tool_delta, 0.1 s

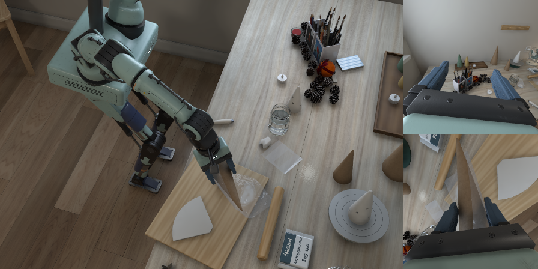R 41 1282 779, 30 95 -11, -89 24 -38, 58. L 137 1049 1546, 87 8 -50, -50 16 -85, 94. Camera 1435, -1 81 58, 100 2 0

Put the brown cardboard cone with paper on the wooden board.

R502522528500495499497
